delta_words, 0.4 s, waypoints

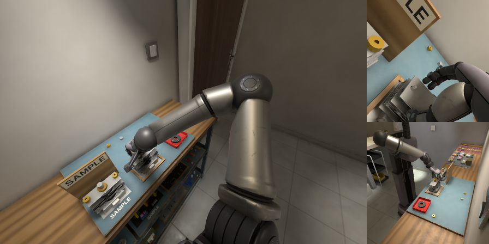R -191 471 305, 0 100 0, -80 0 61, 46, tips 13 12 105, 19 71 105, 5 71 105, -8 34 53. Base. Camera 583, 0 67 74, 100 0 0

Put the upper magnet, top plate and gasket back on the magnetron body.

R right 2 down 1 near 5 tipaway 0 open 5t499495500i501500500m500501501r500500502 B500500500
